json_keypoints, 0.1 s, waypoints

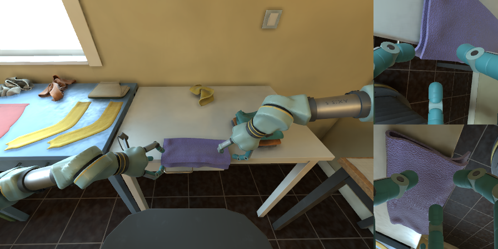R 470 -161 860, 26 27 -93, -94 27 -19, 44, tips 0 -30 146, 26 15 147, -26 15 146. L 435 106 848, 56 -49 -67, 51 -43 74, 52, tips 0 34 147, 30 -17 146, -30 -17 146. Base. Head 0 41. Camera 109 -1 1304, 75 0 -66, 0 -100 0
{"right": {"points": [438.1, -193.6, 970.9, 499.9, -170.1, 865.8, 439.7, -152.9, 853.6], "thumb": [0.0, -29.9, 146.4], "index": [26.0, 14.9, 146.7], "middle": [-25.9, 15.0, 146.4]}, "left": {"points": [367.5, 164.5, 928.7, 453.4, 90.6, 875.2, 416.6, 121.6, 821.7], "thumb": [0.0, 33.9, 146.7], "index": [29.6, -16.6, 146.3], "middle": [-29.5, -17.0, 146.3]}, "base": [0.0, 0.0, 0.000], "head": [-0.001, 0.719]}

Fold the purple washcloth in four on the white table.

{"right": {"points": [453.1, -173.6, 990.6, 505.9, -158.6, 879.2, 443.8, -144.4, 870.3], "thumb": [0.0, -30.4, 146.3], "index": [26.2, 14.8, 146.7], "middle": [-26.1, 15.0, 146.3]}, "left": {"points": [368.1, 165.5, 929.0, 453.7, 91.3, 875.6, 417.3, 122.3, 822.3], "thumb": [0.0, 34.0, 146.7], "index": [29.5, -17.1, 147.2], "middle": [-29.3, -16.7, 147.2]}, "base": [0.1, -0.3, 0.000], "head": [-0.001, 0.721]}
